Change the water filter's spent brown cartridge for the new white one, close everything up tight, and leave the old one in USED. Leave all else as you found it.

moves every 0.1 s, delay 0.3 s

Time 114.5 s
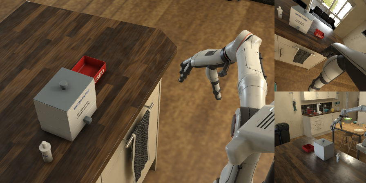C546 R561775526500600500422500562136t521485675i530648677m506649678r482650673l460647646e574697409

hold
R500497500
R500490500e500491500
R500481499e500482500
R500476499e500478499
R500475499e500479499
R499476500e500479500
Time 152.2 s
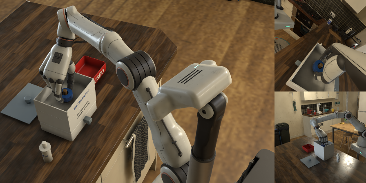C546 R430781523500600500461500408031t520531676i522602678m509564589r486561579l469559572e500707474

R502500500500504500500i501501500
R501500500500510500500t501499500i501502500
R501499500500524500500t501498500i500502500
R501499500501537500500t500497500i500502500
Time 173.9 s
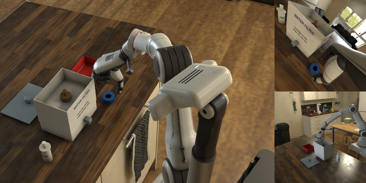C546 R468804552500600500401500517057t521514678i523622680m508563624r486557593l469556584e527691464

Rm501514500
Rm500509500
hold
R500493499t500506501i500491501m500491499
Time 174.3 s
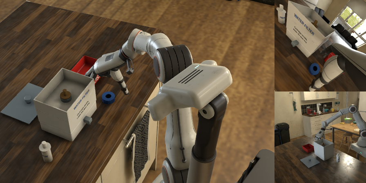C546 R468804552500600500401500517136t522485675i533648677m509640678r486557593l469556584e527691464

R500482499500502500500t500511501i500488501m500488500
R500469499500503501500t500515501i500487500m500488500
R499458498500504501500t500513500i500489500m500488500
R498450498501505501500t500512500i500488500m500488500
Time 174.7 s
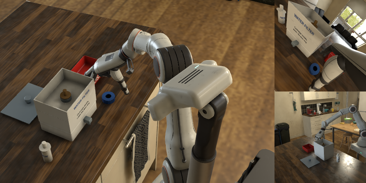C546 R468803552500600500401500517136t522486676i533647678m509647678r486557594l469556584e527691463

R496446496501505501500t500513500i500487500m500488500
R494449494500505501500t500504500i500499500m500499500
R490455492500504500500t500510500i500497500m500497500r500500498l501500499
R486466489500504500500t500503500i500496500m500496500r500500501l501500500
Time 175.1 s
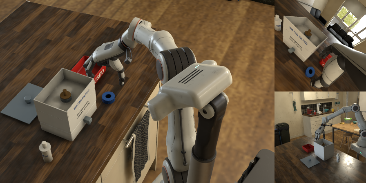C546 R468789551498600500403498522109t522501677i533632678m509632678r486557594l469556584e529687455

R483479487500503501500i500495500m500495500r500500501
R477490483500503501500t500501500i500499500m500499500r500500501
R469496477500504501500t500509500i500497500m500497500r500500498l500500499
R462499471500504501500t499500500i501499500m500498500r500499500l500500501
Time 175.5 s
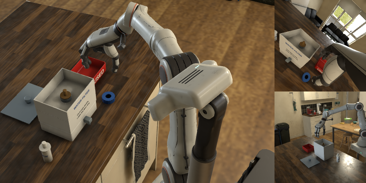C546 R463767548498600501405497530089t522513677i533623678m509624678r486557593l470556584e530684446

R459500469500504501500r500500501
R459501469501505502500t500495500r500500501
R462502471501505502500t500498500
R469503475501504502500
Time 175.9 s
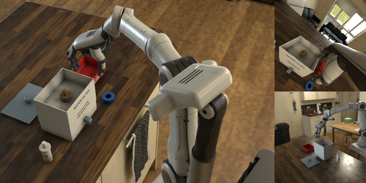C546 R450764538497600501407497536080t522518677i533619678m509620678r486557593l470556584e530683440

R478504483
R487504490500501501500
R494502495500501501500
hold
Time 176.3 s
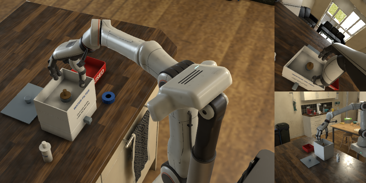C546 R434765526496600502410495542085t521514677i534619678m509620678r486557594l470556585e530682434

hold
hold
hold
hold
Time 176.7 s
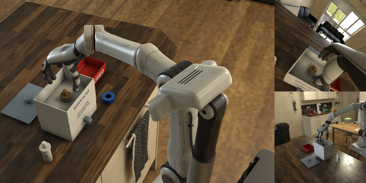C546 R430767523495600503410494544085t521514677i534619678m509620678r486557594l470556585e529682434

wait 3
R502502500t500506500i500494500m500495500
R502504499t500511500i500489500m500489500
R502505499t500512500i500488500m500488500
R501505499t500511500i500488500m500488500
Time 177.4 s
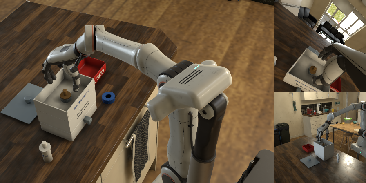C546 R430767523495600503410494543085t521514677i534619678m509620678r486557594l470556585e529682434

R501505499t500509500i500488500m500488500
R501505499t500509500i500488500m500488500
R501505499t500509500i500488500m500488500
R501506499t500510500i500495500m500495500
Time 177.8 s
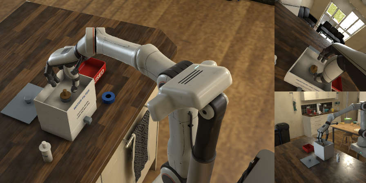C546 R430769523495600503410494543057t521527677i534605678m509605678r486557594l470556585e529682434

R501505499t500509500i499495500m500495500
R501505500t500503499i499497499m500497499r500500499l500500499
R501505500t501512496i499490498m500491497r500501496l501500497
R501506500t500501500i500499500m500499500r499500500l501500500
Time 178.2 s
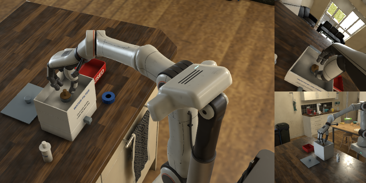C546 R431772522495600503410494543034t521538677i534593678m509593678r486557594l470556585e529682434

R501505499t501512498i500496499m500496499r500500498l501500498
R501505499t499494502i500502501m500502502r500500502l500500502
R501505499t499500501i500499501m500499501
R501505500t500504499i500498500m500498500r500501500l501500500
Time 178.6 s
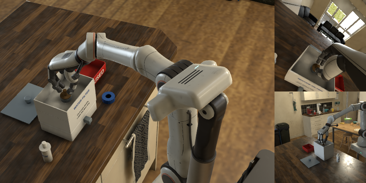C546 R430775522495600503410494543021t522546675i533587677m509588677r486557592l470556584e529682435

Rt500500501i500499500m500499500r500500501l501500500
Rt501506499i500496499m500497499r500500499l500500499
Rt501513496i499493498m500493497r500500496l500500496
Rt500502501i500497501m500496501r500500501l500500501
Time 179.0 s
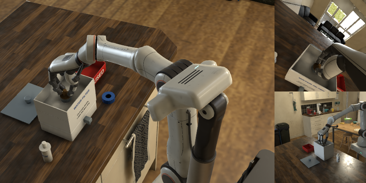C546 R431777522495600503410494543016t522549675i533585678m509586677r486558593l470556584e528682435

Rt499494501i501501501
Rt500501500i500501500m500502501r500500502l500500502
Rt501516494i499494497m500495496r500500497l500500497
Rt503532488i497485494m499486493r500500496l501500496
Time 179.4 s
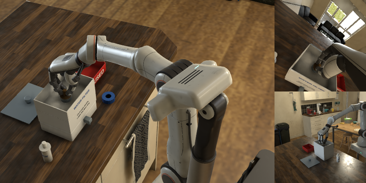C546 R431777522495600503410494543009t522552676i533582678m509582677r486557592l470556583e528682435

Rr500500496l501501496
Ri498486495r500500496l501501496
Rt503528489i497485495r500500496
Rr500501496l501501497
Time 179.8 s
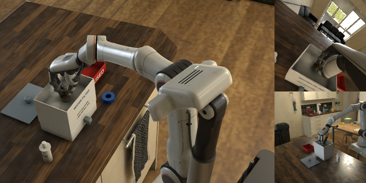C546 R431777522495600503410494543004t522555674i533581677m508580676r486557590l470556581e528682435

Rr500501496l500501497
hold
Rr499501496l500501497
hold
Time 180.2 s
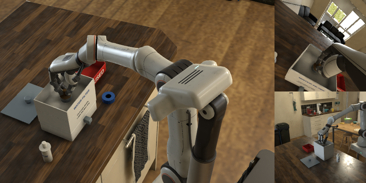C546 R431777522495600503410494543003t522556675i533581677m508579676r486558585l470557577e528682435

R500498500r499501497l500501497
R500495500
R500492500r500502498
R501489499
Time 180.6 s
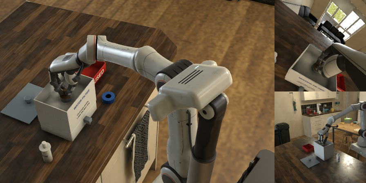C546 R431777522495600503410494543003t522556675i533581677m508579676r486559581l469558574e528682435

R501487499
R501488500t502528488i497482493m500487494r500501499
R501488500
R501487500
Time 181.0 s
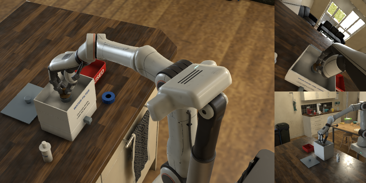C546 R431775522495600502410494543003t522556675i533581678m508579676r486560579l469559572e529682435

R501490499
hold
R501497499
hold
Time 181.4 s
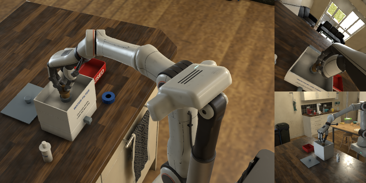C546 R430771523495600503410494543002t522556675i534580677m508578676r486561579l469559572e529682434

R501495499
R501486499
R501474500
R501461500
R501452500
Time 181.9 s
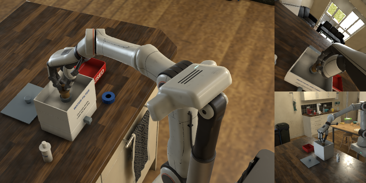C546 R430770522495600503410494543002t522556675i534580677m508578676r486561579l469559572e529682434

R501454500
R501461501
R503477507
R504484516
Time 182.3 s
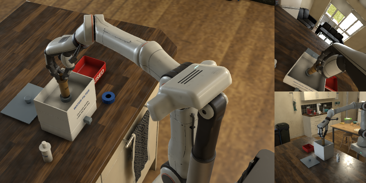C546 R430753523494600503410493543002t521556675i534580677m508579676r486561579l469559572e531682432

R507490529
R509495540
R511498548
R511500551
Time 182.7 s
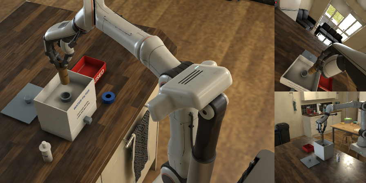C546 R431743526495600503410494543002t521556675i534580677m508579676r486561579l469559572e530682433

R512503551500499501500
R512505552
R512509551
R511512548t504528488i496483493m499489495
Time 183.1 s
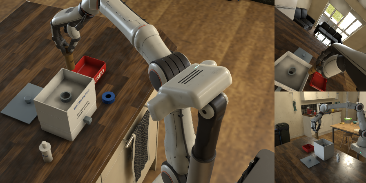C546 R435742548495600502410494543002t521556675i534580677m508579676r486561579l469559572e524685447

R511518546
R510524543
R508531536501500500500
R507536529
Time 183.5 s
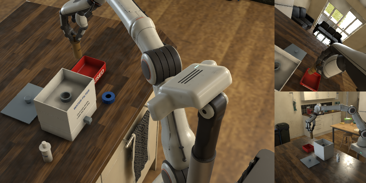C546 R439747571494600501410494542002t521556675i534580677m508579676r486561579l469559572e519694465

R505539519
R503539512
R502531505
R501521501
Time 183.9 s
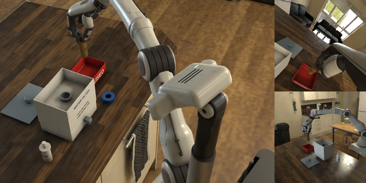C546 R442762586495600501409495542001t521557675i534580677m507578676r486561579l469559572e516704479

R500510499i496482493
R500504498
hold
R500499498
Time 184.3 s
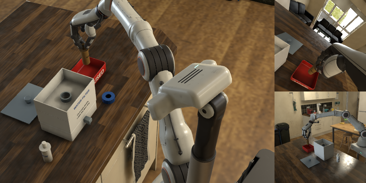C546 R443774589494600502409494542001t521557675i534580677m507578676r486561579l469559572e516707482

hold
hold
Rt506528488i495482492
hold
R500498498
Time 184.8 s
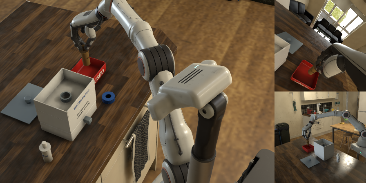C546 R443775589494600502410494542001t521557675i535579677m507578676r486561579l469559572e516707482

hold
hold
hold
R500505498
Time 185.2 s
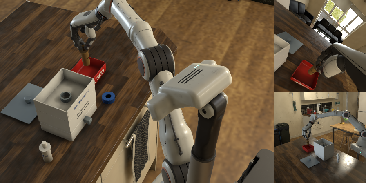C546 R443775589494600502409494542001t521557675i534580677m507578676r486561579l469559572e516706482

R500513497
R500522497
R500526498
R500526498
R501524498i495480492
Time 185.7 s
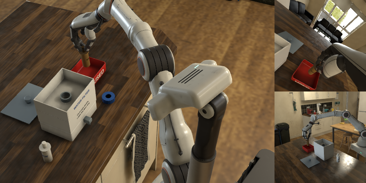C546 R443778589494600502409494542001t521557675i534580677m507578676r486561579l469559572e516706482

R501518499
R501512499t505521492i496485494m500492497
Rt502507498i499495498m500497499
Rt500499500i501500500m500501500
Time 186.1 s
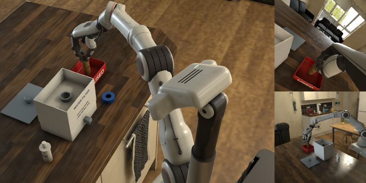C546 R442789588494600502409494542001t521557675i534580677m507578676r486561579l469559572e515708483

Rt500499500i501501500m500502500
Rt500498500i500502500m500502500
R500501499i499502499m500503500
Rt500494500i499506499m500507500r500499502l500499502
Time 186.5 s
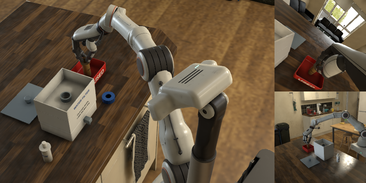C546 R443792588494600502410494542003t521555675i534581678m507578676r486561579l469559572e515708484

Rt500490501i499508500m501511501r500496504
Ri500508501m502510502r500499507l501497507
Ri500503501m501504501r500499505l501498505
Rm501500501r500499509l501497505
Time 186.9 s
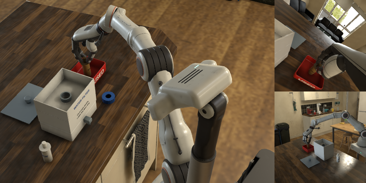C546 R442793588494600502410494542009t521552675i534584677m507582676r486560579l469559572e515708484

R500497498t500497500i500501500m500501500r500499507l501498504
R500487498r500499506
R500475498l501500503
R500465496
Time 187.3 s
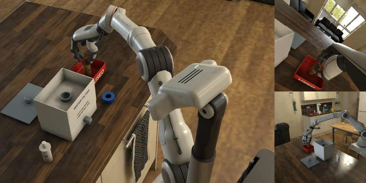C546 R442793588494600502409494542026t521544676i534591678m509590678r486558587l469556579e515708484

R499462491500501500500r500500501l500501502
R496463480
R493466470500502500500
R490471460
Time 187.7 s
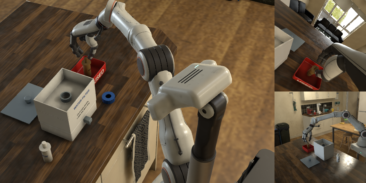C546 R442786588494600502410494542030t521541676i534592678m509592678r486557593l470554583e516706482

R488477453500502500500
R488483450500502499500
R488487449500502499500
R487490447
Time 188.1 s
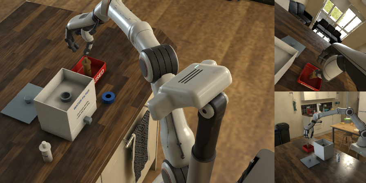C546 R440771578494600503411493544030t521541676i534592678m509592678r486557594l470555584e517697470

R487492446499502500500
R487495447
R488497447499501500500
R487498447499502500500
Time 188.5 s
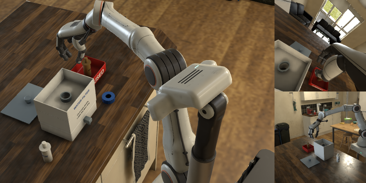C546 R435764554494600504412493547030t521541676i534592678m509592678r486557594l470555584e521687452

R488498448
R488500447499502500500
R488501448
R487502448499501500500
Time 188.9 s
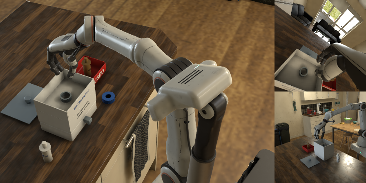C546 R429762531494600504414493550030t521541676i534592678m509592678r486557594l470555584e528682436

R487504448499502499500
R488507448499502500500
R488510449499502500500
R488514451
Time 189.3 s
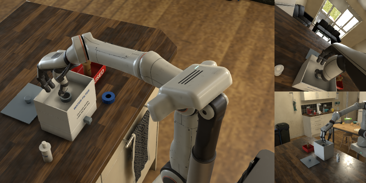C546 R424763507494600504415493553030t521541676i534592678m509592678r486557594l470555584e535681426

R489518453499501500500
R491524460499502501500
R493527470
R496526483498501500500
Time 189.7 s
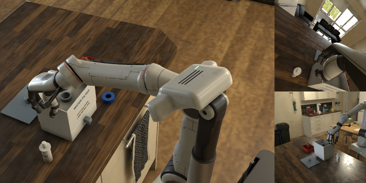C546 R419768485495600505417493556030t521541676i534592678m509592678r486557594l470555584e541681422

R499521492
R500511497
R501505499
hold
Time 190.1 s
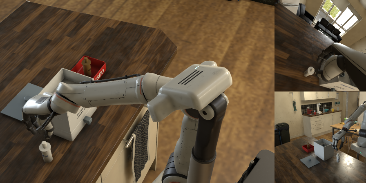C546 R416779471495600504419494558030t521541676i534592678m509592678r486557594l470555584e541681423

hold
hold
hold
hold
